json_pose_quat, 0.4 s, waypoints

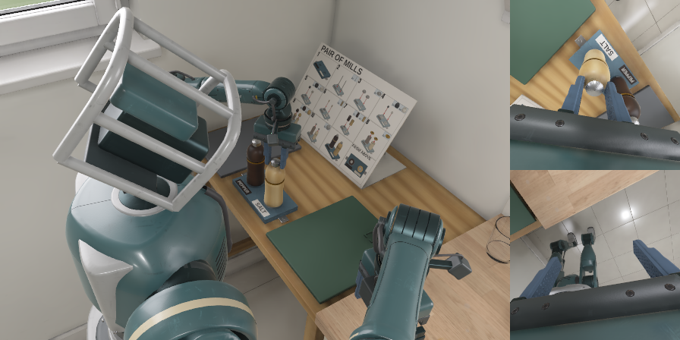R 333 -250 325, 0 0 -100, 0 -100 0, 110. L 383 328 172, 0 0 -100, -74 67 0, 32. Base. Camera 15 -558 977, 25 71 -66, 95 -32 2
{"right": {"position": [0.333, -0.250, 0.325], "rotation": [0.000, -1.000, 0.000, 0.000], "gripper": 0.110}, "left": {"position": [0.383, 0.328, 0.172], "rotation": [0.002, 0.404, -0.915, 0.001], "gripper": 0.032}, "base": [0.000, 0.000, 0.000]}

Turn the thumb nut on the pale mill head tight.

{"left": {"rotation": [0.001, 0.780, -0.625, 0.000]}}
